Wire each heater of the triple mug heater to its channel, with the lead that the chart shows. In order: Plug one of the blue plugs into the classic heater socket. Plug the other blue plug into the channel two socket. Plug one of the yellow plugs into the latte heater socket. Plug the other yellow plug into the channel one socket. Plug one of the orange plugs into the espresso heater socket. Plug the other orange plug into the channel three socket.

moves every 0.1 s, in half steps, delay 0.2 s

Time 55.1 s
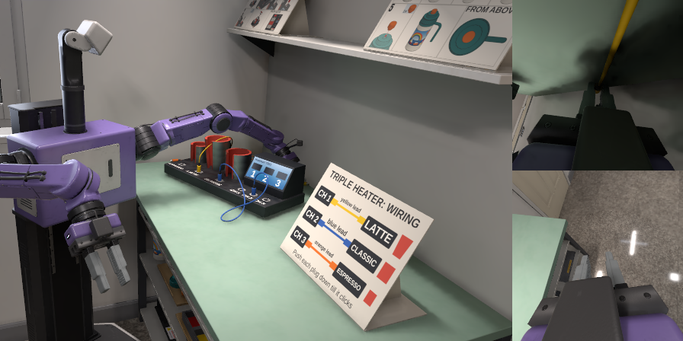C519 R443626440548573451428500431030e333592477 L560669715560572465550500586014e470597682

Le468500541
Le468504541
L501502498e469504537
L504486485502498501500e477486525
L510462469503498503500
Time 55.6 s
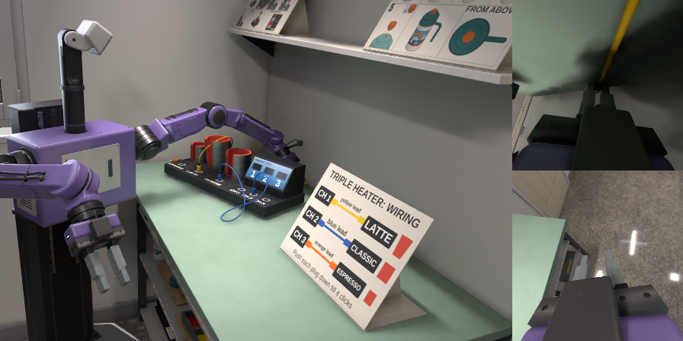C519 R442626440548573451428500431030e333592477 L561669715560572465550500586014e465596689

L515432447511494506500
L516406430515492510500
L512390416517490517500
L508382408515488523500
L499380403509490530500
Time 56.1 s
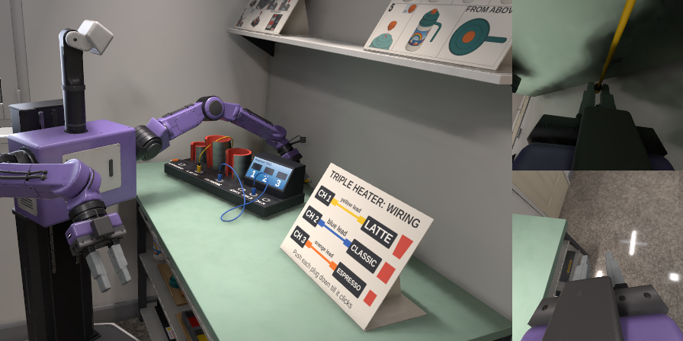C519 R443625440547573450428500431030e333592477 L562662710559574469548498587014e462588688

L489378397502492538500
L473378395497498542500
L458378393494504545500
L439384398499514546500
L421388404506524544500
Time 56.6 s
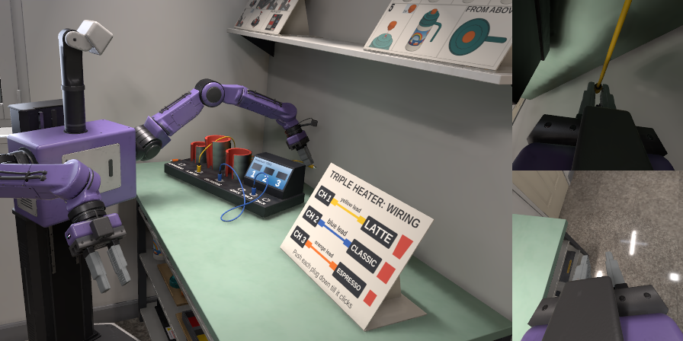C519 R443626440547573450428500431030e333592477 L562640692546586477543501590014e463572670

L401400416519538537500
L384410427535548529500
L375428441550556521500
L372446454563560515500
L376466465571562512500
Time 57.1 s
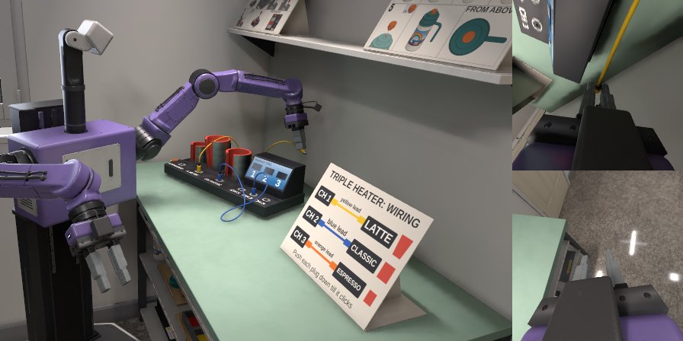C519 R443626440547573450428500431030e333592477 L548620675520596479555507583014e458561659

L382484470576562511500
L393502476575560510500
L403516480572556510500
L419524482562548512500
L435528485552538512500
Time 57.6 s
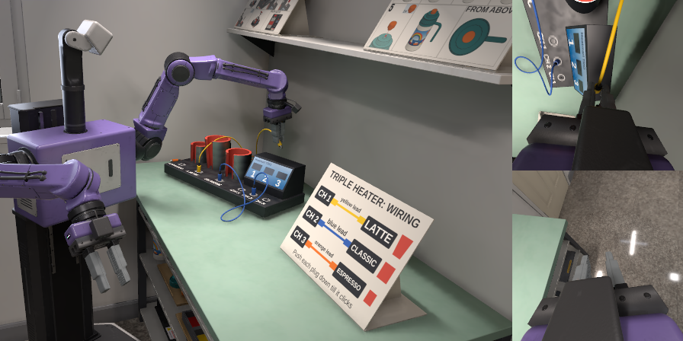C519 R443626440547573451428500431030e333592477 L526613667511598516582482554014e439548637

L448532488545532511500
L455536489540528512500
L452548486541530516500e464518437
L447560485543534520500e468516448
L440580482547538528500e476512462
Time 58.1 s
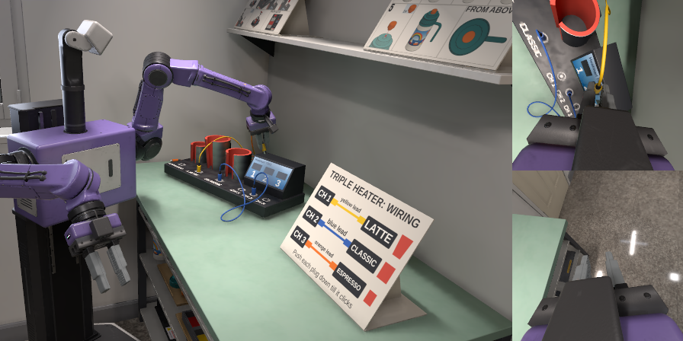C519 R443626440548573451428500431030e333592477 L514617664513589544593474525014e427549619

L437598479547540534500e491510477
L440606479540536536500e509506492
L448606478530530533500e524508496
L458596481518520525500e533508501
L469584485509512515500e533508504
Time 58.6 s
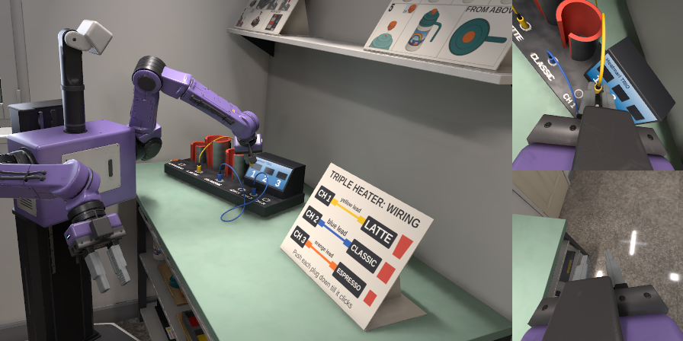C519 R443626440548573451428500431030e333592477 L503633661513574566599489494014e423552611

L478560489e525504505
hold
hold
hold
hold
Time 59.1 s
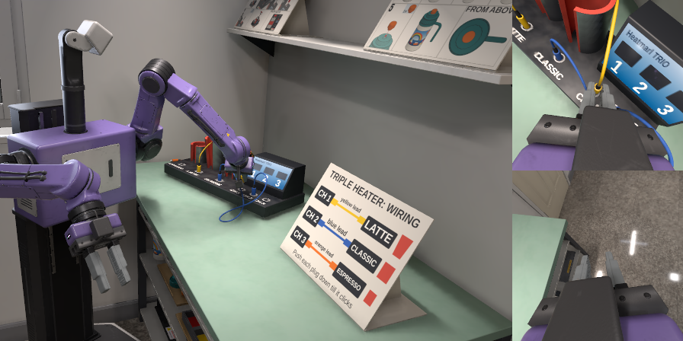C519 R443626440548573451428500431030e333592477 L497647658511569571599500484014e429553611

hold
hold
hold
hold
hold
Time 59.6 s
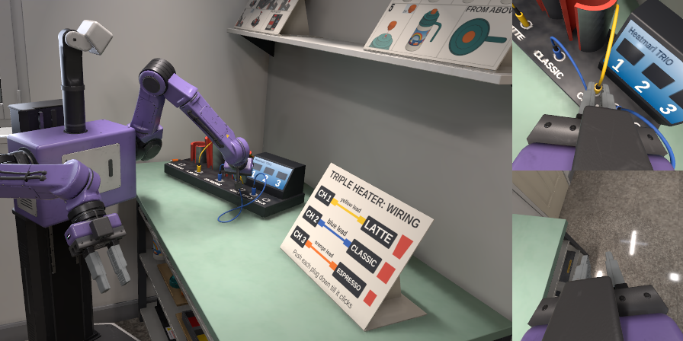C519 R443626440548573451428500431030e333592477 L497648658511570571599500484014e429553612

hold
hold
hold
hold
L502504504
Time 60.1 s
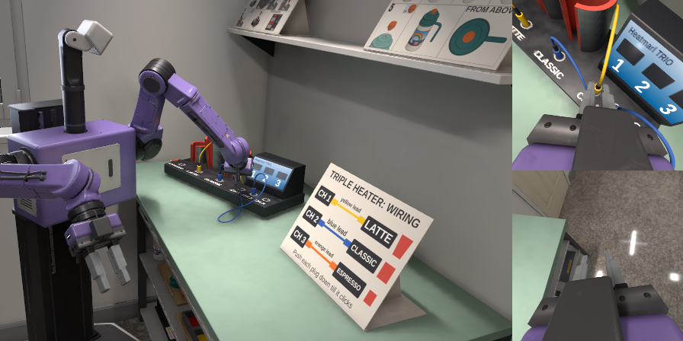C519 R443626440548573451428500431030e333592477 L497648658511570571599500484014e429553612

L502508507
L502514507
L501518506
L500520503
L500520500
L500520500
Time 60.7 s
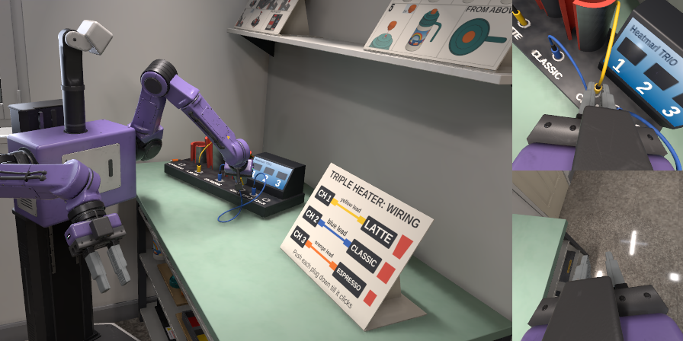C519 R443626440548573451428500431030e333592477 L497650659511570571599500484014e430553611

L500520500
L500522500
L500522500
L502522501500500500500
L502522501
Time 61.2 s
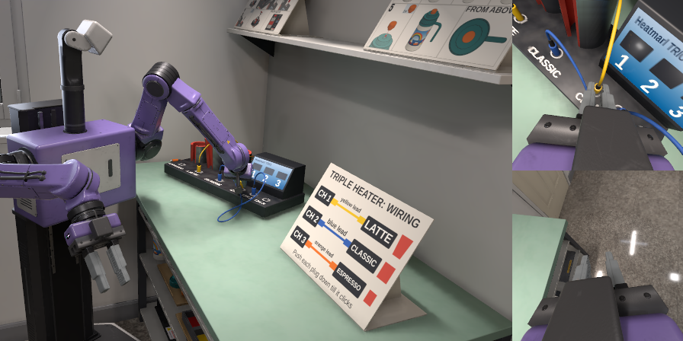C519 R442626440548573451428500431030e333592477 L497653659511569571599500484014e432555609

hold
hold
hold
hold
L502504501
L502498501
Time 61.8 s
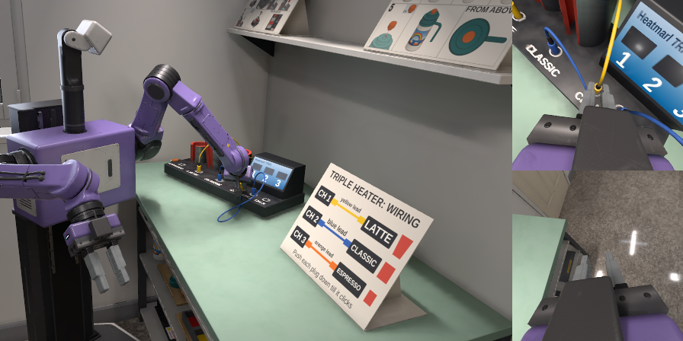C519 R442626440548573451428500431030e333592477 L497654659512568572599500484014e434557608

hold
hold
hold
hold
hold
L500498500500500500516
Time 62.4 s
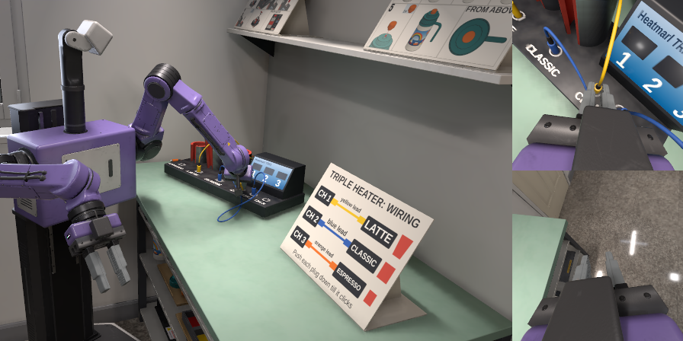C519 R443626440548573451428500431030e333592477 L497654659511569571599500484014e433556609

hold
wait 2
L499488492
L496464476e470484511
L494436464e451474519
L493410461e437468526
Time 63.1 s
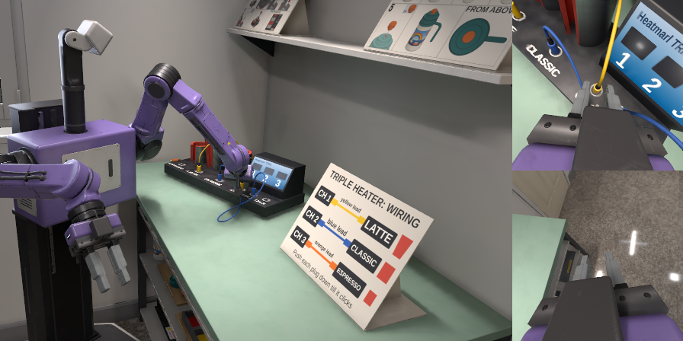C519 R443626440548573451428500431030e333592477 L497654659511569571599500484030e433556609

L497392469496504505500e434462542
L502378478490510512500e438456566
L509382495485516519500e446460575
L514396511482520524500e460472558
L519414531478524526500e475486534
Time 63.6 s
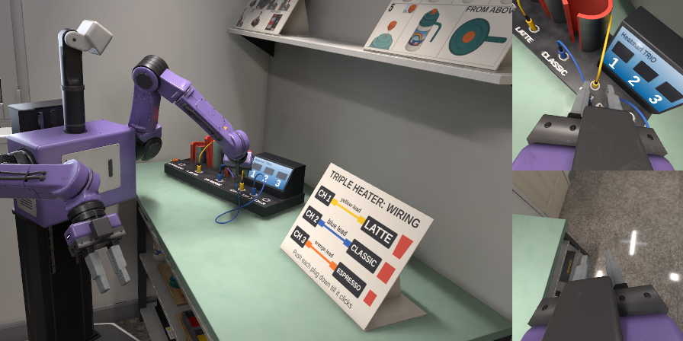C519 R443626440548573451428500431030e333592477 L496638653512570570598501482030e422550614

L526428544476528529500e491492521
L531436557472532531500e507492524
L536440569470536533500e522492536
L540442580470538530500e535490552
L544444588471536528500e545492565
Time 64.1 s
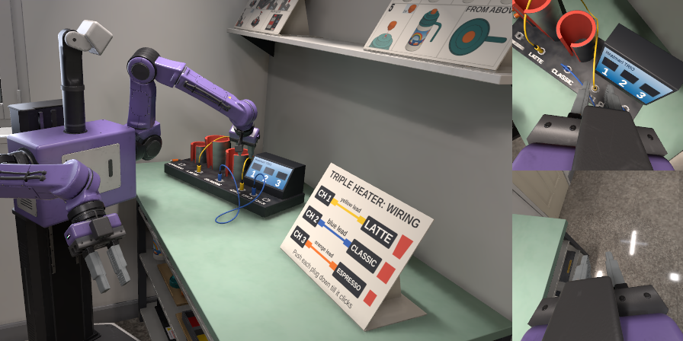C519 R443626440548573451428500431030e333592477 L500622657508581558593514467030e417546623

L539454579478530521500e541494560
L525470554486520514500e530498543
L513484529
hold
hold
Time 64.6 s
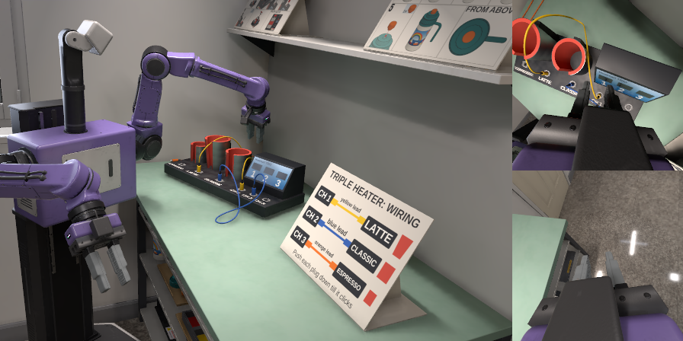C519 R443626440548573451428500431030e333592477 L507612671504591541581522445030e424544633

hold
hold
B500500504
B500500516
B500500535
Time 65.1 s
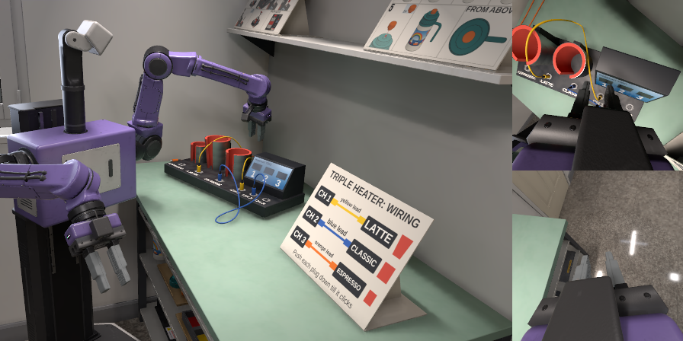C519 R443626440548573451428500431030e333592477 L508611673503591540579522443030e425544634

R503500503 L500502503 B500500553
R506498505 L502504507 B500500565
L499502507 B500500571
L498500504 B500500572
B500500567
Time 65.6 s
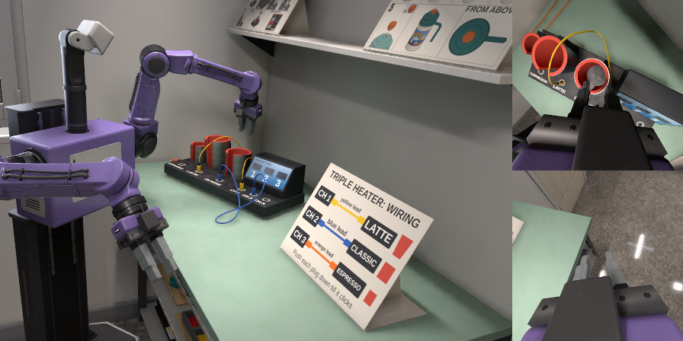C519 R467626455555573458439500421030e350592475 L496611694497591541587522456030e421544642

B500500556
B500500540
R499500498 L501500497 B500500521
R498500497
R495502496 L501498495
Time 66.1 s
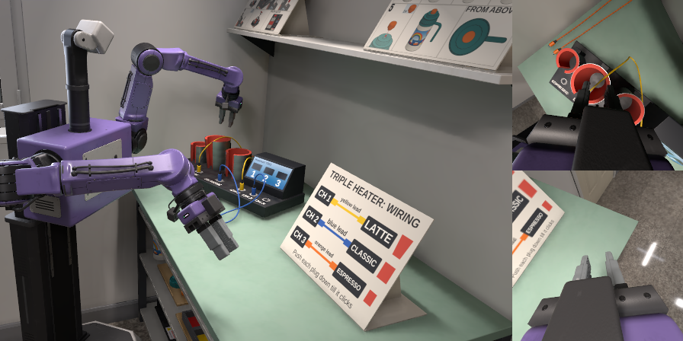C519 R495625479561573469456500410030e378592476 L476612720489592539594522474030e412544654

hold
R497500499
hold
hold
hold
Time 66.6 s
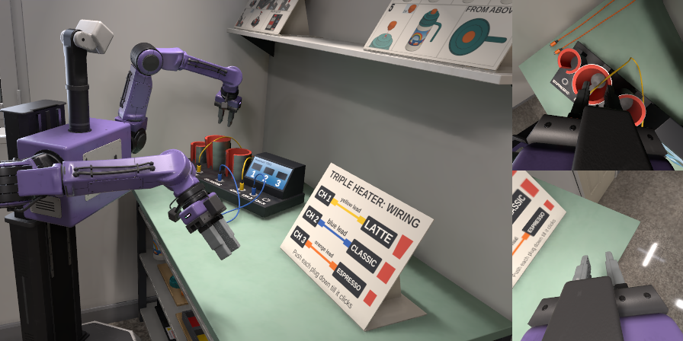C519 R494626479562573470456500410030e379592476 L476611719489591539594522474030e412544655

L480476517498482497500e505502488
L458456539495464491500e514506480
L433446563493440488500e531512475
L414452579492424486500e551518479
L408472584492412486500e572526488
L409494586495406487500e578528507
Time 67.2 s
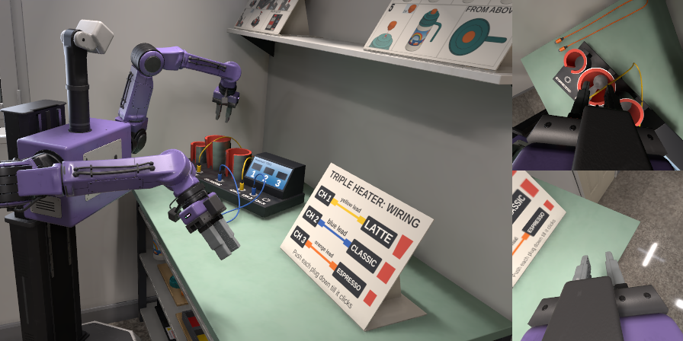C519 R494626478562573470456500410030e379592476 L472607723487593536597519487030e413545653

L413518581497404490500e573526529
L417536577499404494500
L421550570501402497500
L423558566502402499500
L427566562504402502500
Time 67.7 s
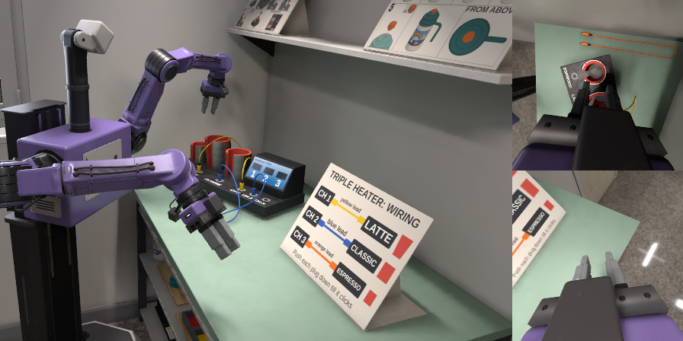C519 R494626478562573470456500410030e379592476 L455606739477595521590512543030e425549655

L432572558505404504500
L436580554507404508500
L439586550507404512500
L441596546509404516500
L445604541510406517500
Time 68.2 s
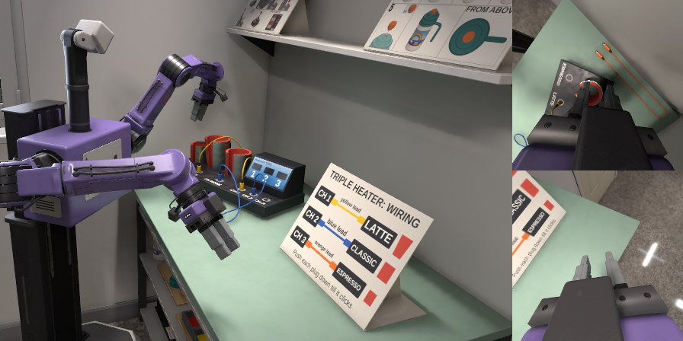C519 R494626478562573470456500410030e379592476 L442618750468595505547511588030e435555668

L450616534514408520500
L457624525514414520500
L465622516514426520500
L475610508510442517500
L486578504507464512500
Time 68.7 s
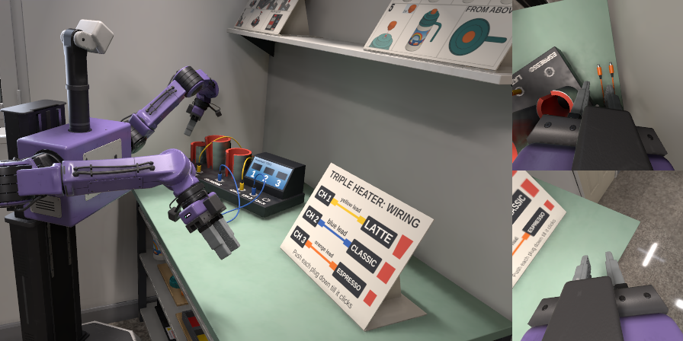C519 R494626479562573470456500410030e379592476 L432638758460591489487507599030e444567683

L493544500
L497518499503492501500
hold
hold
hold
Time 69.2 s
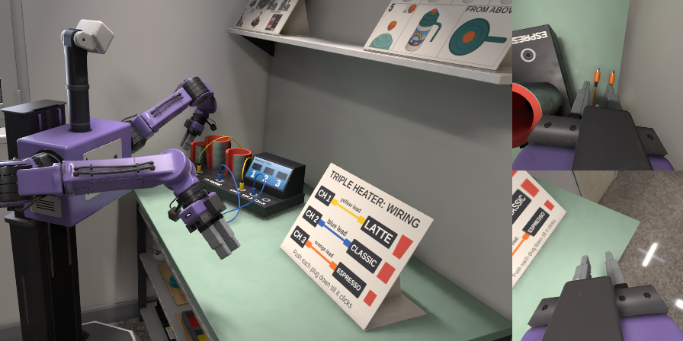C519 R494626479562573470456500410030e379592476 L429652759456588482462500592030e448575689

hold
L492526498
L484552493498498501500
L476576491498496501500
L473582490
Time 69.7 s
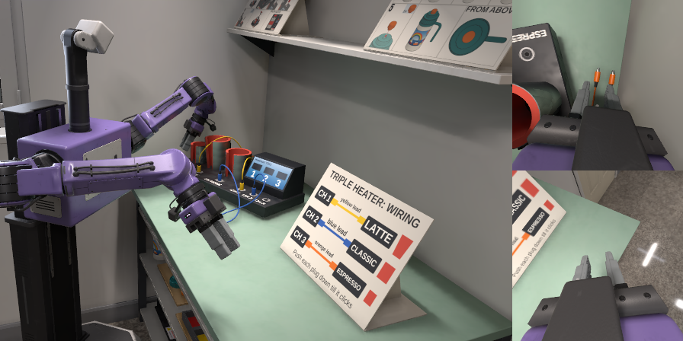C519 R494626478562573470456500410030e379592476 L428653759457588482461500592030e448575690

L479574492
L482558492
L490542494
L494528497
L497518499
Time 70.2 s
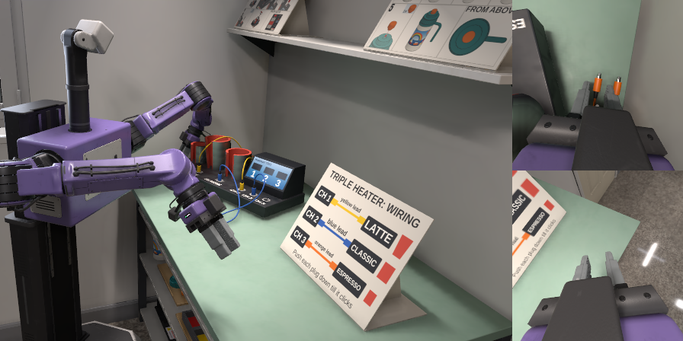C519 R494626479562573470456500410030e379592476 L424667757457588481460500591030e449580692

L500510500500500500470
L500504500
hold
hold
hold
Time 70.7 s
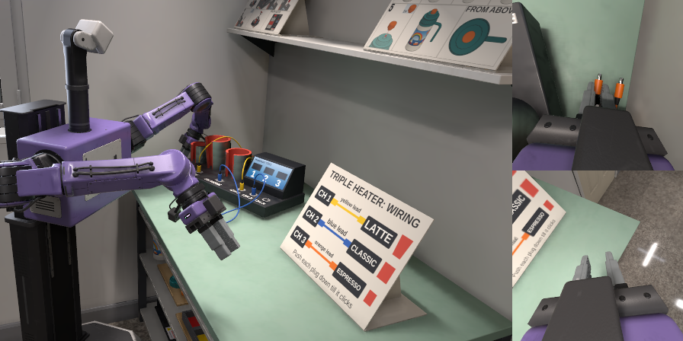C519 R494626478562573470456500410030e379592476 L424669757457588481460500592014e449581693

hold
L501478495498502489500
L505450488493506476500
L510426473488512452500e447414480
L513418460483520429500e417392482
L516422449483524412500e396386485
L520432444487528403500e398400484
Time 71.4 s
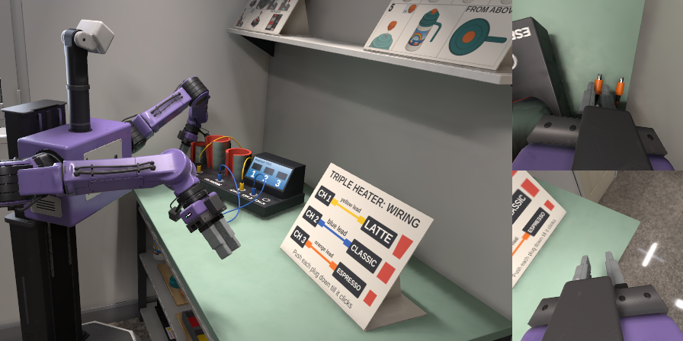C519 R495626479562573470456500410030e379592476 L425663755468592479464509593014e447576692

L521440441491528398500e413422482
L524446439497528397500e432444482
L525448436505528397500e444460484
L524448435511526396500e454470490
L522450431516524398500e460478496
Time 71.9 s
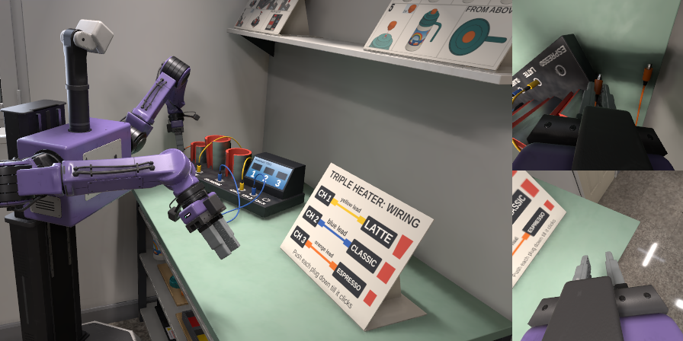C519 R494625479562573470456500410030e379592476 L429651744523593473493529595014e430558688

L520450428522520396500e467484503
L518460420527516400500e476492510
L515472415528510409500e484502521
L512502426523506433500e506518534
L507528445e524532541
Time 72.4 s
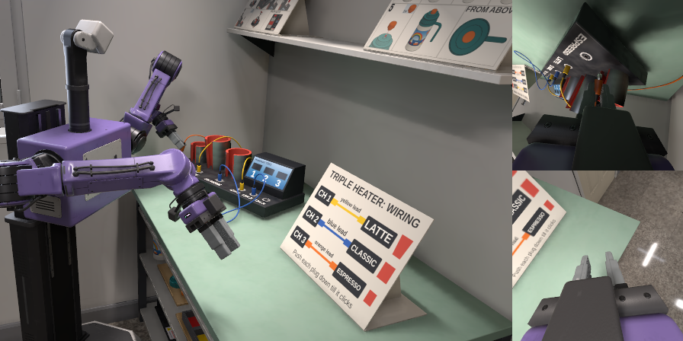C519 R494625478562573470456500410030e379592476 L433642730573564475522513597014e423554686

L502534468e528532535
Le519522521
hold
hold
hold
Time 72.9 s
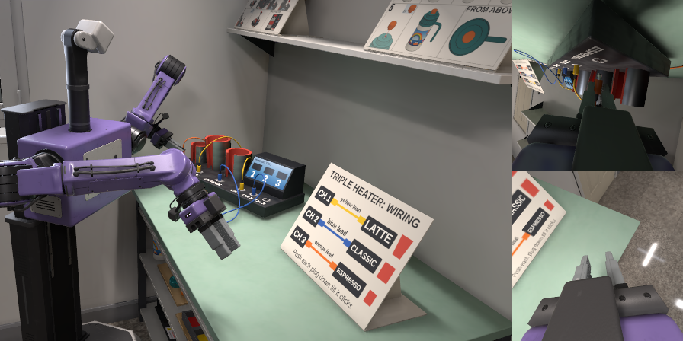C519 R495626479562573470456500410030e379592476 L434646722585547478525500597014e426558692

hold
hold
L497512495498500497500e506514515
L495522491497500495500e514526527
L495528491e515530533
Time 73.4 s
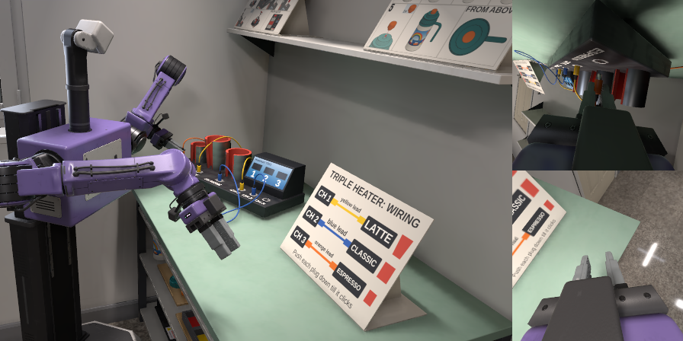C519 R494626479562573470456500410030e379592476 L434646721585547478525500597014e426558692

L497528495
L499524498
L499522498
L498520501
L498520501
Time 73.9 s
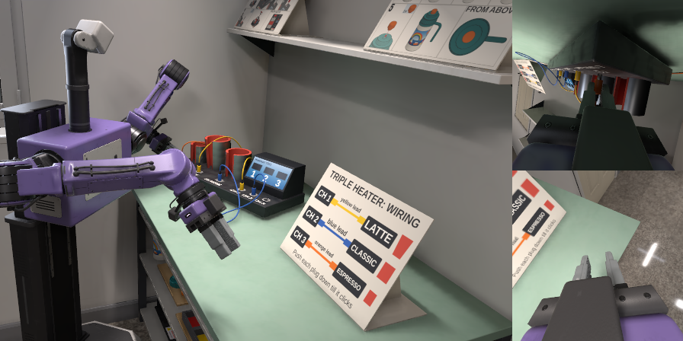C519 R494625479562573470456500410030e379592476 L433651720586545478525500597014e428562697

L499520498
L499520498
L499518498
L499518498
L499516498
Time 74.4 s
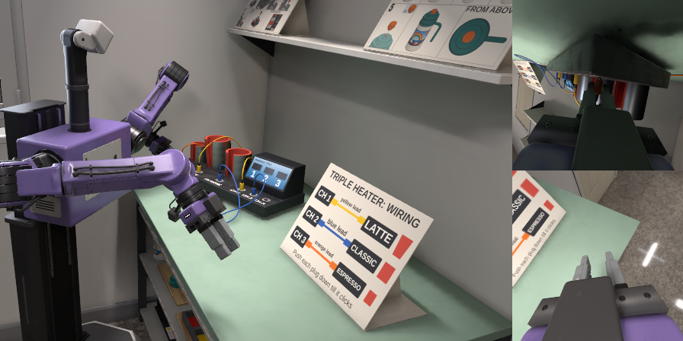C519 R494626478562573470456500410030e379592476 L433653721587544478524499597014e428564700

hold
hold
hold
L499506498
L499502498
L499500498
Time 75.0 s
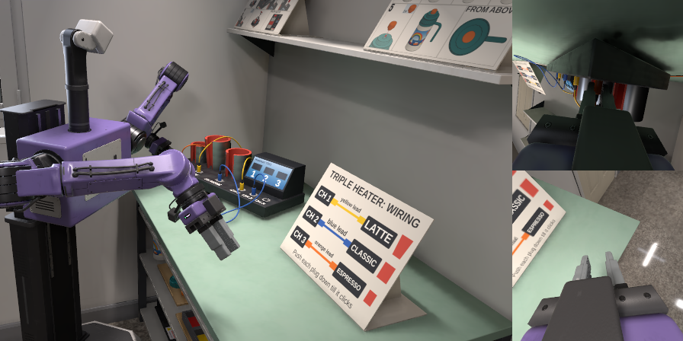C519 R494626478562573470456500410030e379592476 L433654721587543478524499597014e427565701

hold
hold
hold
L499500498500502500516
hold
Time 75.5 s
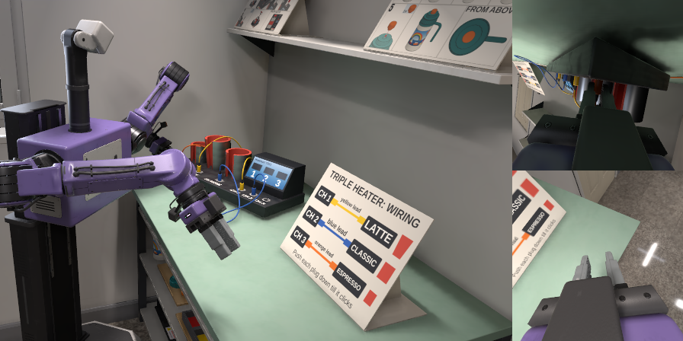C519 R494626478562573470456500410030e379592476 L433654721587545478524500597014e428564700

hold
hold
L496498500
L475486505
L454468509e487492501
L452436501e485472474
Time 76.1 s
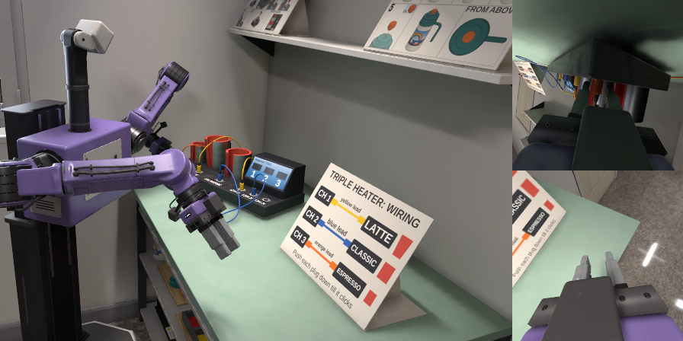C519 R494625478562573470456500410030e379592476 L433654720587545478525500597030e428564700

L461406486500500504500e494452434
L475380469508506518500e521440374
L478364459517516536500e548446325
L478358455522530557500e567470303
L476360456523542570503e566492308
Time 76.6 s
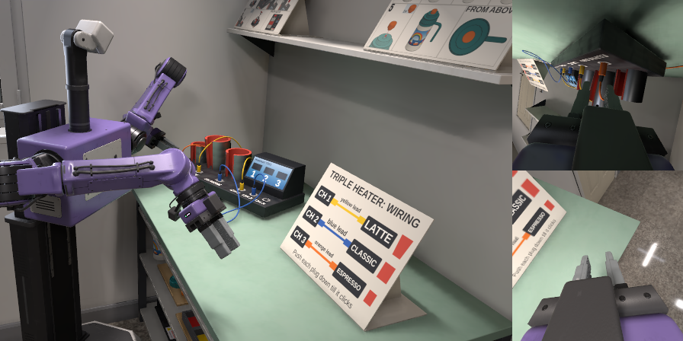C519 R494625479562573470456500410030e379592476 L426642720586547478525500597030e426559693

L474368460518554578500e538500336
L471376466511562577500e505494371
L469382474502570573500e469480409
L469384486496578568503
L469392507492584561500
